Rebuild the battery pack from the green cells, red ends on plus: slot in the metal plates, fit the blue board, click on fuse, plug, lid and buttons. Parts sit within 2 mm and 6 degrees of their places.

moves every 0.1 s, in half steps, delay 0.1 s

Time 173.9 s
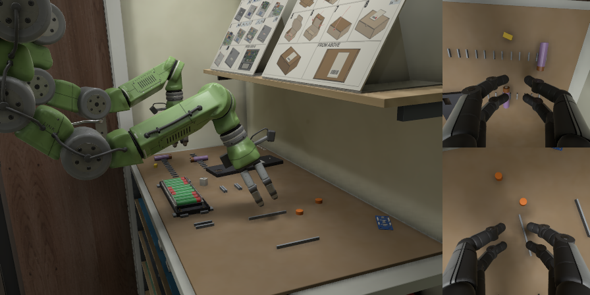C514 R523591476544590497505494400035t519475647i518526646m482525647r482475646e426551448 L456584598500600500467500594025t518521647i518480647m482479647r482520647e398539550

R619498457499518473500
R618498459500516474500
R618498459502516478500
R618500459504514480500
R617498460505514481500
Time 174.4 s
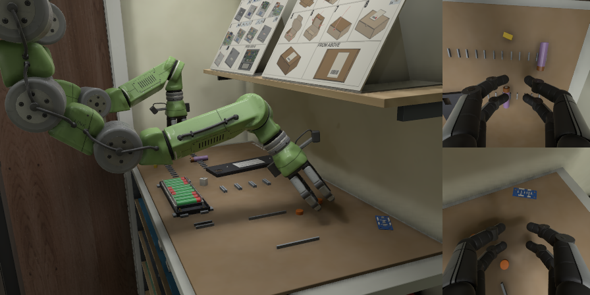C514 R555590465561579487488493401035t519475647i518526646m482525647r482475646e443549450 L456584598500600500467500594025t518521647i518480647m482479647r482520647e398539550

R607500463505512484500
R593498467504510485500
R570500474504508488500
R548498482503506493500
R526498490502504494500
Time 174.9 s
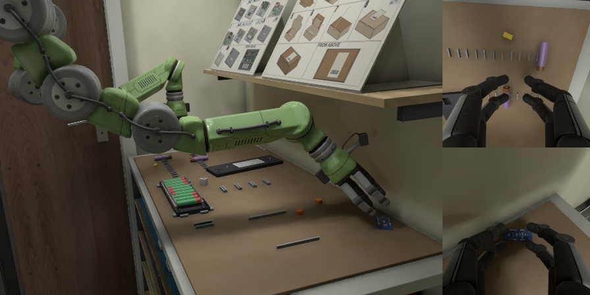C514 R581590456568571483477499403035t519475647i518526646m482525647r482475646e462540451 L456584598500600500467500594025t518521647i518480647m482479647r482520647e397539550

R512496494
R503500497
hold
hold
hold
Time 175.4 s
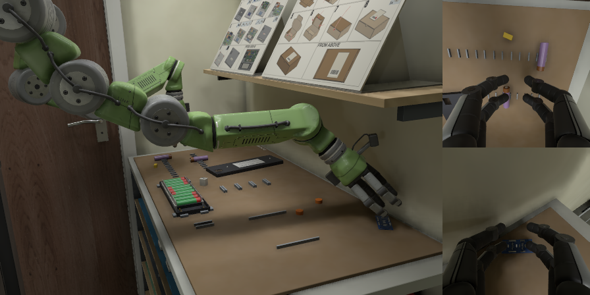C514 R585590455570569482475500403035t519475647i518526646m482525647r482475646e466537451 L456584598500600500467500594025t518521647i518480647m482479647r482520647e397539550

hold
R498508499
R497518497
R497524497
R498520499
R497512500
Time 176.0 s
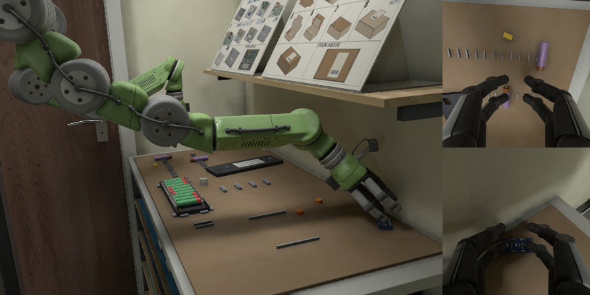C514 R585593455570569482475500403035t519475647i518526646m482525647r482475646e467537451 L456584598500600500467500594025t518521647i518480647m482479647r482520647e397539550

R497504500
hold
Rt500503500i500498500m500497500r500502500
Rt500505500i500496500m500495500r500505500
Rt500505500i500496500
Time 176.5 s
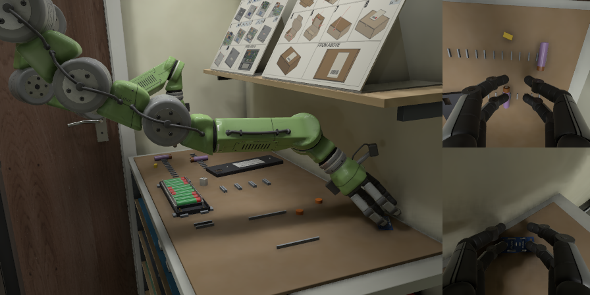C514 R585596455570569482475500403034t519475647i518525646m482524647r482475646e467537451 L456584598500600500467500594025t518521647i518480647m482479647r482520647e397539550

Rt500505500i500496500m500495500r500505500
Rt500504500i500496500m500496500r500501500
Ri500496500m500499500r500500499
Rt500502499i500498499m500496498r500505498
Rt500504498i500494498m500491497r500510497
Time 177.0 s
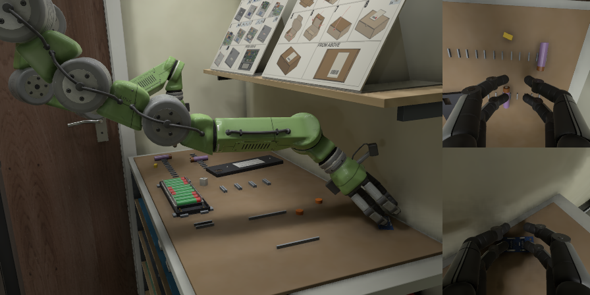C514 R585596455570569482475500403020t519483646i518519646m482521647r482478647e467537451 L456584598500600500467500594025t518521647i518480647m482479647r482520647e397539550

Rt500507497i500490496m500486495r500515496
Ri500491497m500485495
Rr500515495
hold
hold
hold
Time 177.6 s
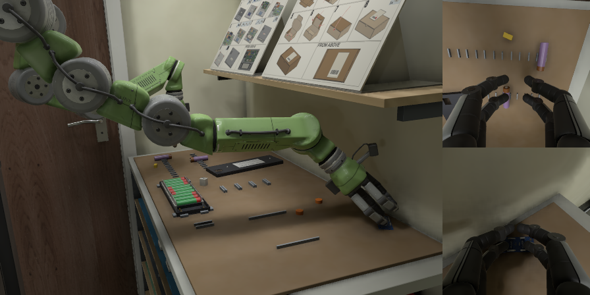C514 R585596455570569483476500403003t519490643i518509643m482521647r482478647e467537451 L456584598500600500467500594025t518521647i518480647m482479647r482520647e397539550

Rr500515495
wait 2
R497496497
R496490499
R492476501
R483468505502504501500
R458468510504510501500
R432476517507514501500
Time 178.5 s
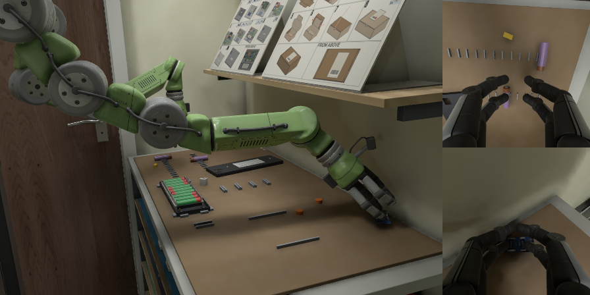C514 R583591456569570482474501404002t519490643i518509643m482521647r482478647e465538451 L456584598500600500467500594025t518521647i518480647m482479647r482520647e397539550

R406486524510520500500
R392490529512524502500
R382496531512526502500
R378496530512528502500
R377498532510530503500
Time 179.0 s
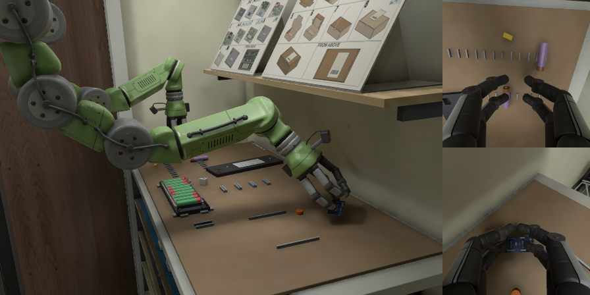C514 R557588462565572476456510411002t519490643i518509643m482521647r482478647e446549452 L456584598500600500467500594025t518521647i518480647m482479647r482520647e398539550

R376498533509532502500
R376498533505532504500
R376500533503534505500
R374500535499536507500
R376502533497536507500
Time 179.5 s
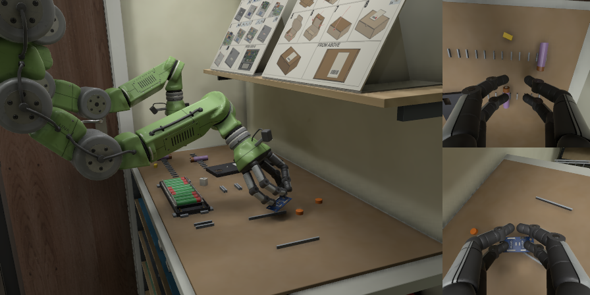C514 R529588470556575466436514425002t519490643i518509643m482521647r482478647e428553452 L456584598500600500467500594025t518521647i518480647m482479647r482520647e398539550

R377502535494538508500
R377504535491538508500
R380504534488538508500
R384504532487538507500
R397504530486534504500
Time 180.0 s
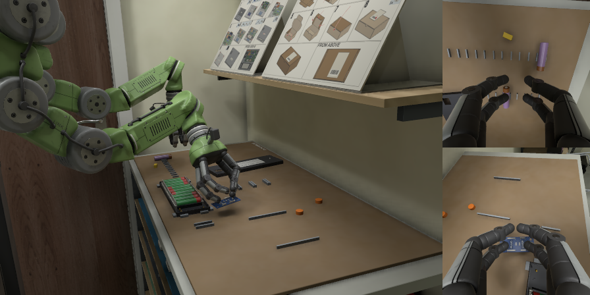C514 R494588479536575444413505451002t519490643i518509643m482521647r482478647e421551455 L456584598500600500467500594025t518521647i518480647m482479647r482520647e398539550

R409504524487528503500
R432504517490522502500
R453504511493516502500
R473504504
R487506500
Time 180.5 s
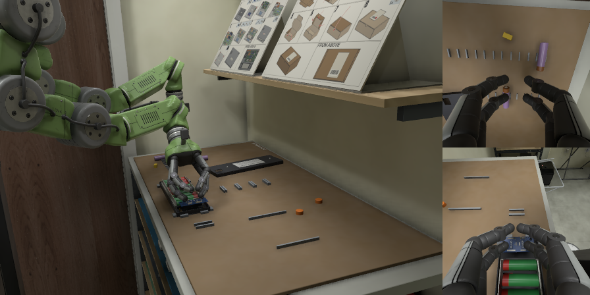C514 R476589484524570433405501468002t519490643i518509643m482521647r482478647e420539461 L456584598500600500467500594025t518521647i518480647m482479647r482520647e398539550

Re503490505
hold
hold
hold
R498498499500500500500
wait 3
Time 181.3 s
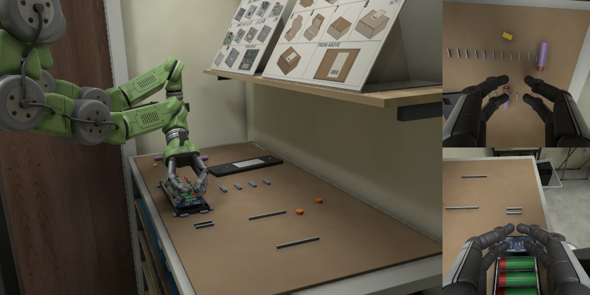C514 R475590484522570432405500469002t519490643i518509643m482521647r482478647e420538462 L456584598500600500467500594025t518521647i518480647m482479647r482520647e398539550

R498504499
R499510502498500499500
R499510502e505496509 Le502502501
R500508500e505494507
R498506499500500500500e502496504
R498506496e503500503
